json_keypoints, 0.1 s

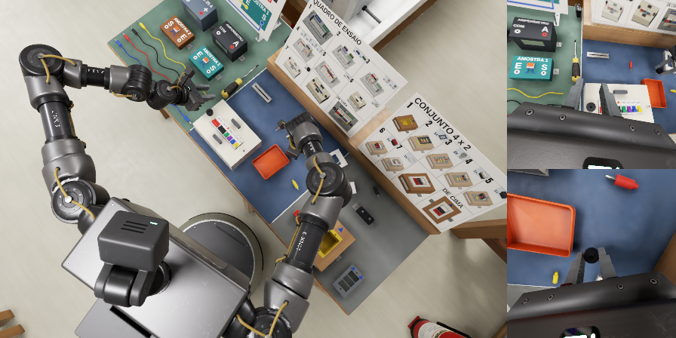R 597 -71 910, 0 0 -100, 100 8 0, 26. L 561 286 1058, 64 -30 -71, -42 -91 0, 31. Base. Camera 218 -131 2184, 17 12 -98, 55 -83 0
{"right": {"points": [596.5, -70.7, 1030.2, 573.7, -72.7, 910.2, 619.4, -69.2, 910.2]}, "left": {"points": [484.4, 322.1, 1142.3, 550.5, 262.7, 1057.8, 572.2, 309.2, 1057.6]}, "base": [0.0, 0.0, 0.000]}

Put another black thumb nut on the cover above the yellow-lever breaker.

{"right": {"points": [586.8, -59.0, 1082.1, 569.9, -60.6, 962.1, 602.8, -56.1, 962.0]}, "left": {"points": [483.8, 322.0, 1142.5, 550.0, 262.6, 1058.0, 571.7, 309.1, 1057.8]}}
